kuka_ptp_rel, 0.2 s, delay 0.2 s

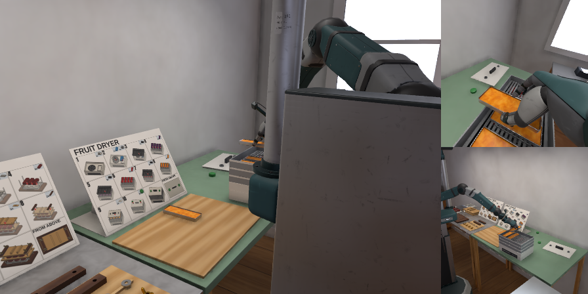R joints -53 60 70 3 45, 491 638 234, -17 48 -86, 94 33 0, 26, tips 16 18 124, 15 73 125, 6 45 63. Torso joints 832. Base. Camera -529 -136 548, 70 67 -26, 70 -72 2

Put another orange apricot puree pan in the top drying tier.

PTP_REL {A1 -0.03, A2 -0.09, A3 0.14, A4 -0.07, A5 0.01}
GRIP(10.9)
SET_base({forward 17.5, left 0.0, turn_left 0.10})
